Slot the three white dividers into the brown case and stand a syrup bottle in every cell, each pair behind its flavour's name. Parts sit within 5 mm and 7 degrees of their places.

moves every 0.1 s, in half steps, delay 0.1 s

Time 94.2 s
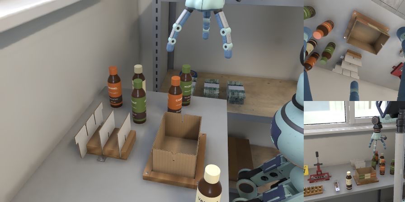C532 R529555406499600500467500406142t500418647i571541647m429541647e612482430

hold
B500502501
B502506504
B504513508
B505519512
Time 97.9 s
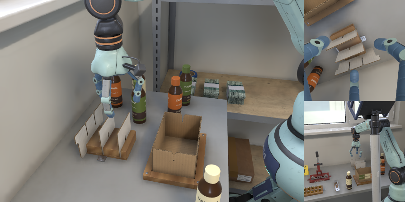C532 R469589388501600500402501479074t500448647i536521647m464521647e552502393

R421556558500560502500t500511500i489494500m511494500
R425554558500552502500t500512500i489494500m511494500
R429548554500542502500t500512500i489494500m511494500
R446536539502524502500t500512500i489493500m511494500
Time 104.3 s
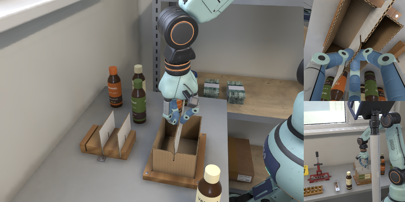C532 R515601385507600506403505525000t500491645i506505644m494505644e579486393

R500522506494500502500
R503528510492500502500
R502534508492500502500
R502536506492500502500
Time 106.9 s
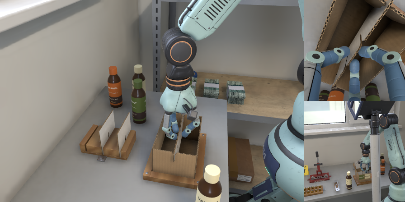C532 R515612387504600498403504525019t500482646i515508646m485509646e574488394

R496468500
R476472501
R452478505
R428484506500500502500
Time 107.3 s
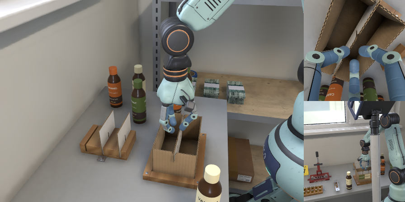C532 R510606388504600498403504525019t500482646i515508647m485509647e574488394

R410488507
R400490507502498504500
R398494507
R404496507502500504500
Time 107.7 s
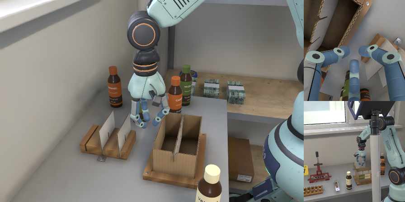C532 R489604389502600499403503524019t500482646i515508647m485509647e561495394

R414496506
R434498505500500504500
R458500504
R480500503
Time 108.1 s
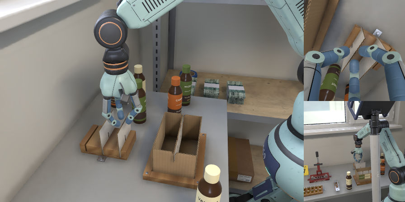C532 R474603390501600500403501524019t500482646i515508647m485509647e552502394

R494500500
hold
hold
R500514498
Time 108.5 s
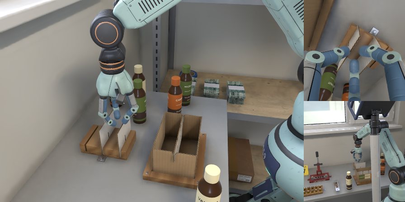C532 R473603391500600500403500524019t500482646i515508647m485509647e551503394

R500528498
R500532498
R500530498i499500500m501500500
R500522500t500504499i494497498m505497498
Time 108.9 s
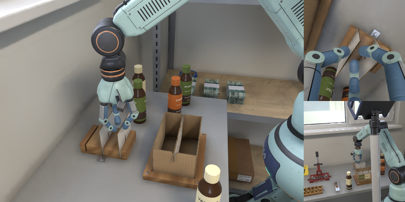C532 R473609390500600500403500524019t500482646i515508647m485509647e549505394

R500514500t500505500i496498500m504498500
R500508500i496498500m504498500
Rt500504501i497498501m503498501
Rt500504500i496498500m504498500
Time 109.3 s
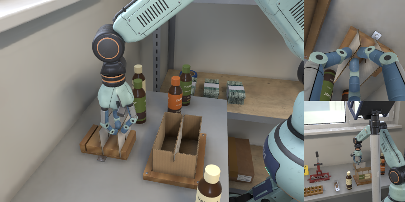C532 R473611390500600500403500524009t500487647i511506647m489506646e548506394

Rt500505500i496498500m504498500
Rt500501500m504497500
Ri500499500m505497500
Rt500502499i499498499m503497499
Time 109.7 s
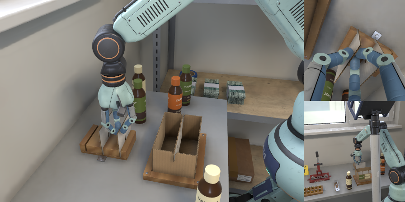C532 R473611390500600500403500524004t500488647i508505647m493505648e548506394

Rt500508497i493495496m506496496
Rt500513494i487492492m511493492
R500498500t500516492i483490489m515490489
R500486500
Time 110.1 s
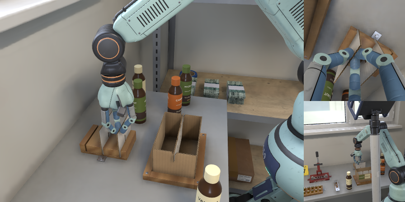C532 R473611390500600500403500524000t500491647i506505646m494505646e548506394

R500470500
R500448500i485489490
R500430500m514489489
R500420500
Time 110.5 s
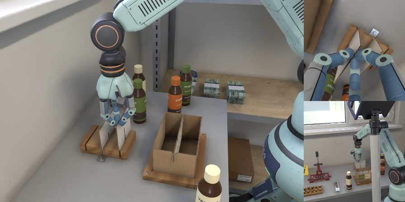C532 R473601390500600500403500524000t500491647i506505646m494505646e552502394

R506418500500498500500
R526438493500486500500
R549462487502472502500
R567480482504452502500
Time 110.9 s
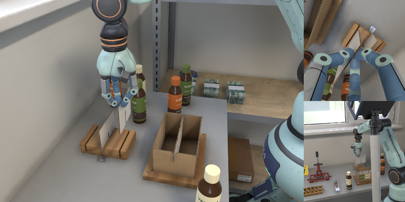C532 R479587389499600500401499513000t500491647i506505646m494504646e561495393

R573486480504434502500
R571490482504426502500
R565494483504426502500
R563496483504426502500
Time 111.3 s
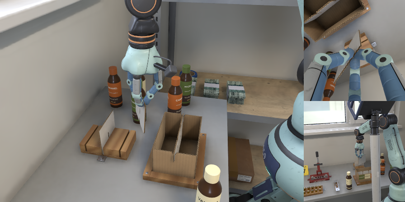C532 R494585385496600503408497461000t500491647i506505646m494504646e576487393

R561496485504428502500i486489490
R563496485504428502500
R567498482504426502500
R571500482504430500500
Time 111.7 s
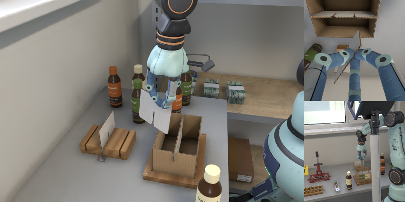C532 R508584381492600503443498418000t500491647i506504646m494504646e589483394

R571502482504436500500
R561506485502454500500
R546508490502474500500
R522506495i487488490m513488490
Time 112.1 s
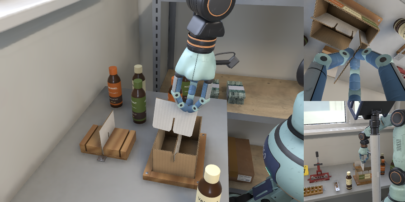C532 R522585378490599503475500403000t500491647i506504646m494504646e600481396

hold
hold
R500500500
hold
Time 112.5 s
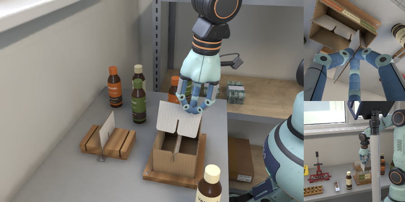C532 R522586377491600503476500403000t500491647i506504646m494504646e601481396

R502504500502500500500
R502510498504500500500
R502514498
R502514500
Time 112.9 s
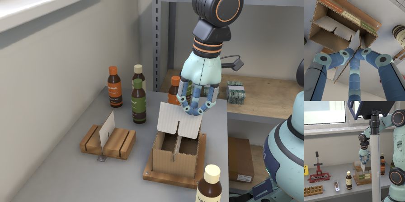C532 R523588377491599504476502403000t500491647i506504646m494504646e600481396

R504512500
R506510500
R504508500
R502508500
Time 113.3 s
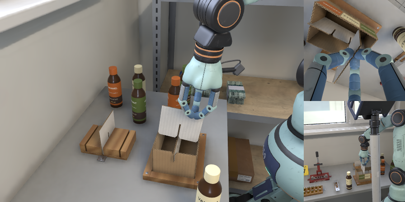C532 R524590377491599504476502403000t500491647i506504646m494504646e599481396

R498510500500500498500
R496514500500500494500
R492520502498500492500
R488528503497500490500
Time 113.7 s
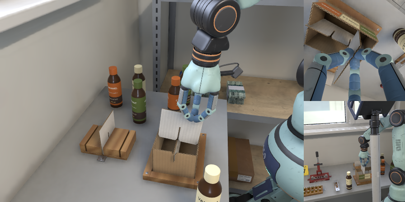C532 R523593377495600504476502403000t500491647i506504646m494504646e595481395

R488534503497500490500
R492540502498500492500
R496542502
R500542500
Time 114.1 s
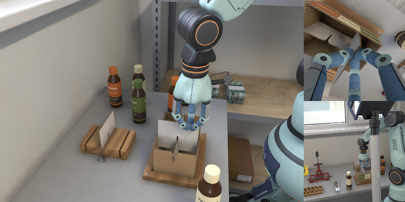C532 R521602378500600502476502403000t500491647i506504646m494504646e586484393

R500540500t500515491i488488490m512488490
R500540500
R500534500
R500526500
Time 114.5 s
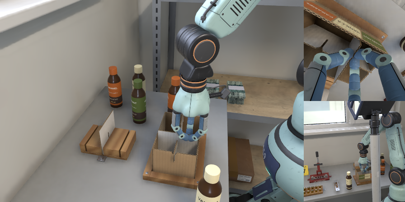C532 R521610378500600502476502403000t500490647i506504646m494504646e580486392

R500516500
R500510500
hold
hold
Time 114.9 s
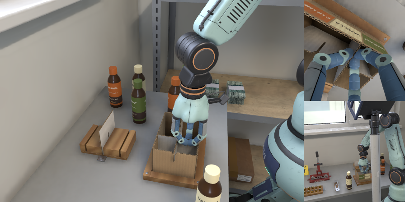C532 R521613378500600502476502403000t500490647i506504646m494504646e578486391

hold
Rt500508496i494494496m506494496
Rt500501500i499500500m501500500
Rt500498500i502501500m498501500
Rt500496500i504502500m496502500
Rt500496499
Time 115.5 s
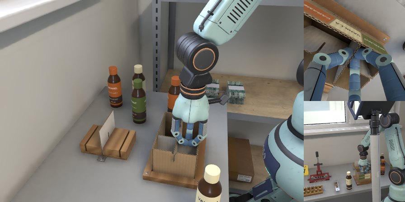C532 R521613378500600502476502403004t500488648i507505647m493505647e578486391

hold
Rt500499500i502501500
Ri502501500
R500498500t500501500i502501500
R500496500
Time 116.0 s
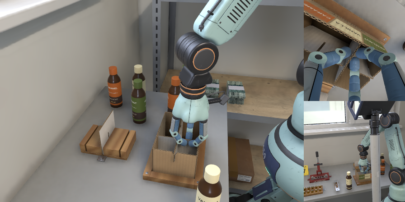C532 R521613378500600502476502403010t500485647i510506646m490506647e578486391

R500492500
R500488500m499501500
R500482500m498501500
R500474500
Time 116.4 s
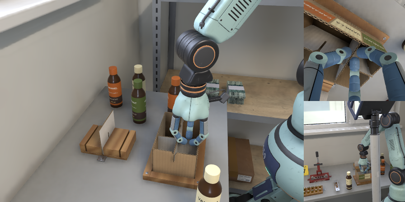C532 R521610378500600502476502403011t500486647i511507646m490507647e580486392

R484472503500506500500t500496500i504502501m495502500
R454476510500516500500
R429482518500534500500
R409484523500558500500i502501500
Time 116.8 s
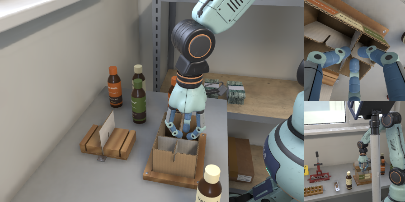C532 R515605379500600502467502406018t500482647i514509647m485508646e578487392

R407488525500572500500
R413492523500576502500
R419496520500576502500
R421498520498576502500
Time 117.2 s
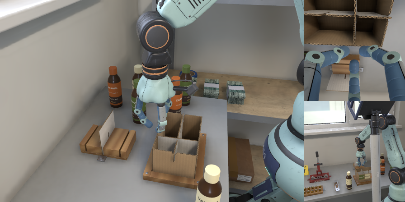C532 R495602384501600501423502436020t500482647i515509647m484509647e565493392

R421502520500576502500
R419502520500576502500
R413502523500574502500
R407504523500570502500
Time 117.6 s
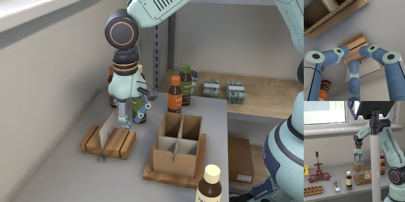C532 R477602389501600500401501489020t500482647i515509647m484509647e552502393

R415504520500556502500
R437502515500532502500
R462500510500514502500
hold
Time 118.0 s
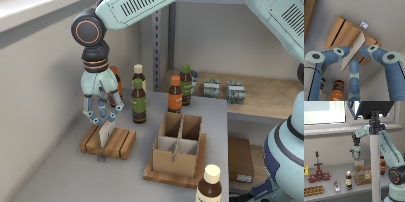C532 R461603393501600500403501523020t500482647i515509647m484509647e542512395

hold
hold
R500516500
R500530500
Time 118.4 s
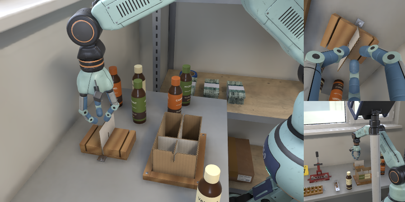C532 R460603393500600500403500524020t500482647i515509647m484509647e542512395

R500534500
R500528500t500501500i499499500m501500500
R500520500t500505498i494496497m506497497
R500514500t500505500i496497500m504498500
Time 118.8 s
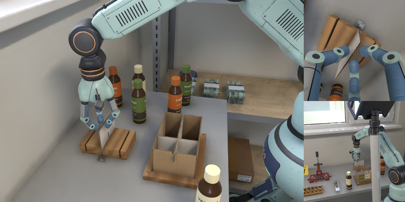C532 R460610393500600500403500524019t500482647i515509647m485509647e540514395

R500510500t500505500i496498500m504498500
Rt500503501i498499501
Rt500504500i496498500m503498500
Rt500505500i496498500m504498500
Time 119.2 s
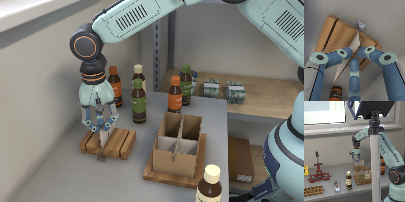C532 R460611393500600500403500524009t500488647i511506647m489507646e540515395

Rt500503500i496497500m504498500
Rt500500499i501500500m504497500
Rt500499499m504496499
Ri501500499m505496499
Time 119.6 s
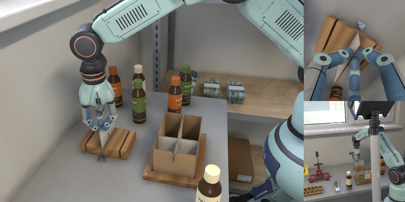C532 R460611393500600500403500524005t500489647i509506647m492505647e540515395

Rt500507498i493495497m505497497
Rt500513494i486492492m510494493
Rt500516492i482490489m514491489
R500496500i485490490
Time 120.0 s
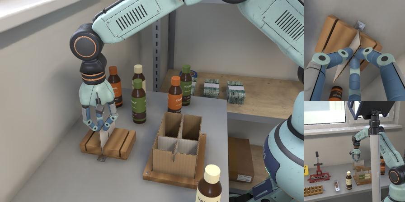C532 R460611393500600500403500524001t500490647i507505646m494505646e540515395

R500484500i485490490
R500470500
R500450500
R500430500
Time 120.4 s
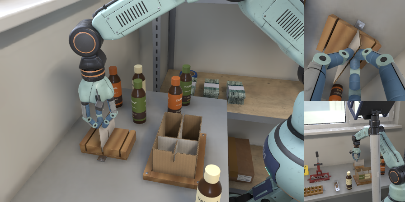C532 R460607393500600500403500524000t500490646i506504646m495504646e542513395

R500418500
R504418500500498500500
R530440500500490500500
R560464499502478500500
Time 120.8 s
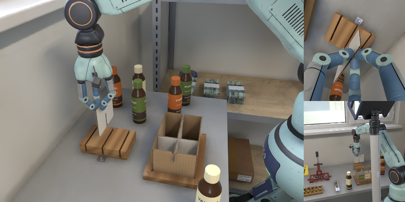C532 R461590393500600500403500522000t500491646i506504646m495504646e547506395

R586478498504454502500
R600484497504434502500
R600490497504426502500m513490490
R594492497504422502500
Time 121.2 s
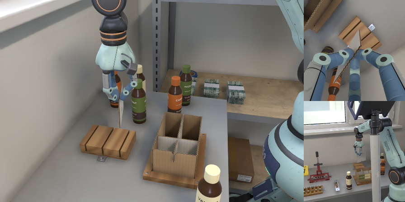C532 R480585393497600502401498484000t500490646i506504646m495504646e566492395

R588494495504422502500
R586496498504422502500
R588496497506424502500
R592498497506424502500
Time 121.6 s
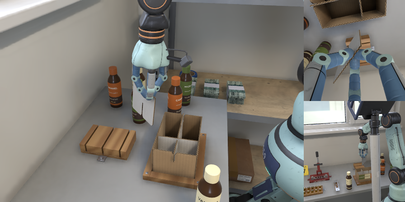C532 R500584392493600503427497431000t500490646i506504646m494504646e585484395

R598500497504426500500
R596504497504436500500
R578506498502456500500
R554508499502478500500
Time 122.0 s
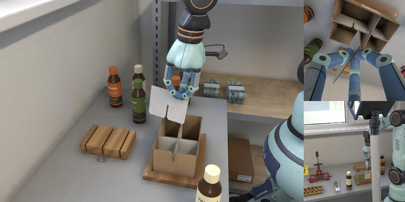C532 R521585391490599503470500404000t500490646i506504646m494504646e604480396

R526506501500492498500
R508502500500498498500
hold
hold
